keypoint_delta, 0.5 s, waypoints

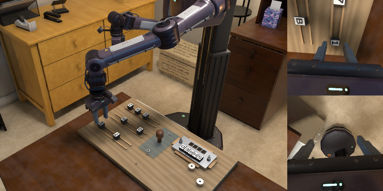R -140 764 1405, 0 100 0, -1 0 100, 110. L -179 815 926, 0 100 0, -69 0 -73, 41. Base. Camera 1656, 0 60 80, 100 -1 0

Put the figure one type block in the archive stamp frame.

R500500500 L499530501513500515485501484 B500500500
